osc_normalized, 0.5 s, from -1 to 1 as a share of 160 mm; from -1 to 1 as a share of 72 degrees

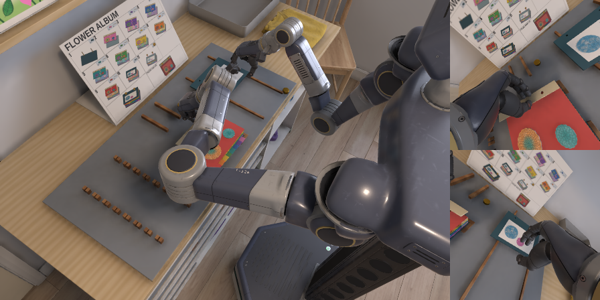R 520 -262 128, 0 0 -100, 100 -1 0, 30, tips 15 24 124, 23 69 125, 7 69 125, -10 40 66, -22 39 59. L 543 -22 97, -16 -1 -99, -99 0 16, 8, tips 16 -35 123, 23 -57 124, 6 -59 125, -10 -42 57, -22 -41 52. Base. Camera 161 547 941, 24 -51 -83, -85 -53 7

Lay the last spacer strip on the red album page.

[0.000, 0.000, 0.000, 0.000, 0.000, 0.000, 0.38, 0.000, 0.000, 0.000, 0.000, 0.000, 0.000, 0.000, 0.000, 0.000, 0.000, 0.000, 0.000, 0.000, 0.000, 0.000, -0.004, 0.001, -0.049, -0.004, -0.004, 0.006, 1.00, 0.000, 0.000, 0.000, 0.000, 0.000, 0.000, 0.000, 0.000, 0.000, 0.000, 0.000, 0.000, 0.000, 0.000, 0.000, 0.000, 0.000, 0.000]
